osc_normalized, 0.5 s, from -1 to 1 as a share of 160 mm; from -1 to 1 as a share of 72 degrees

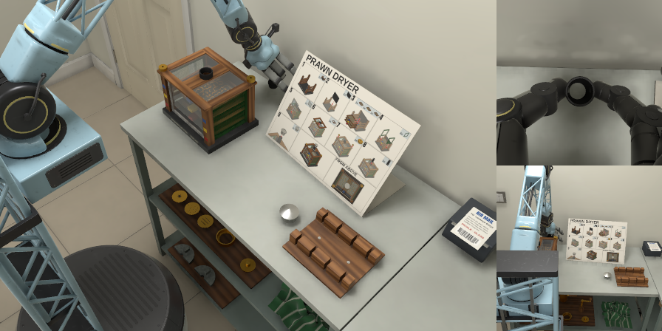R 850 -53 101, 53 -3 -85, -7 -100 0, 24, tips 0 -25 175, 30 99 174, 0 23 177, -30 98 175. Camera -138 -921 1066, 47 48 -74, 71 -71 0

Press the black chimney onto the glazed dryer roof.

[-0.466, 0.117, 0.671, 0.001, 0.004, 0.028, 0.87, 0.000, 0.000, 0.000, 0.000, -0.017, 0.008, 0.000, 0.000, 0.000, 0.000, -0.024, 0.008]
